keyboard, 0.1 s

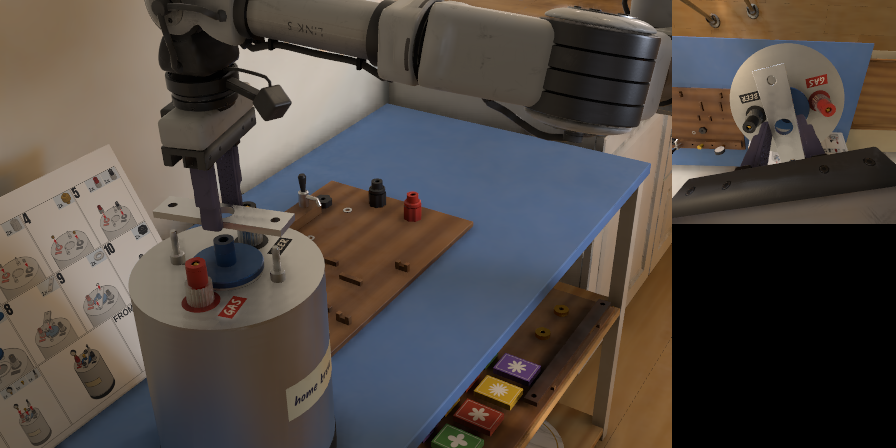R -140 442 794, 2 100 -1, -35 0 -94, 35. Base. Camera 776, -2 51 86, 100 5 0

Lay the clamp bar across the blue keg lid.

> f4 x34
